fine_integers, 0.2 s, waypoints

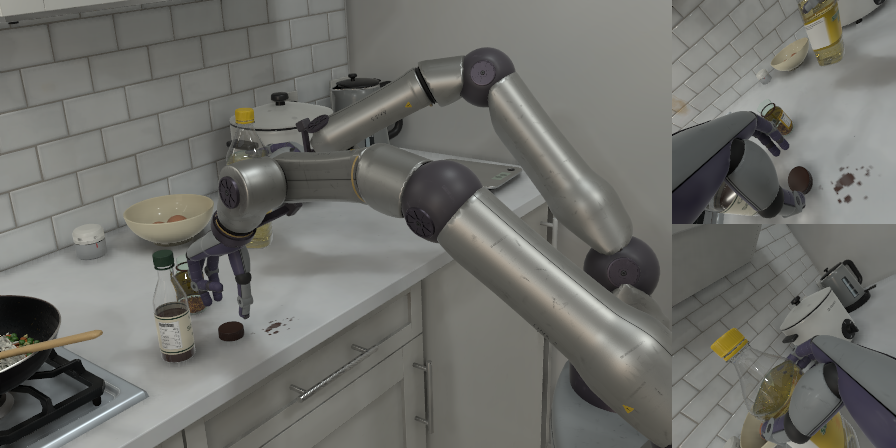R 673 -496 1084, 98 -4 -21, -4 -100 0, 70, tips 16 7 137, 26 93 138, 5 94 138, -16 95 134. L 634 -134 968, -1 -1 -100, -79 61 0, 64, tips 17 -12 137, 26 -92 138, 6 -92 138, -11 -31 88. Camera 286 935 1505, 14 -92 -35, -99 -13 -7
67330,-49585,108446,24319,-517,19557,7031,1609,682,13695,2629,9294,13810,550,9431,13766,-1570,9470,13428,63404,-13355,96780,13863,-28070,55,6355,1683,-1184,13684,2620,-9181,13776,550,-9195,13793,-1089,-3063,8784

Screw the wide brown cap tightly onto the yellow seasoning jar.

67405,-49521,107458,24188,-543,19591,5539,2101,4189,13189,2728,7489,13631,450,8240,13594,-1869,9060,13423,63374,-13333,96810,13859,-28063,59,6379,1700,-1182,13680,2636,-9197,13777,550,-9209,13795,-1091,-3067,8798
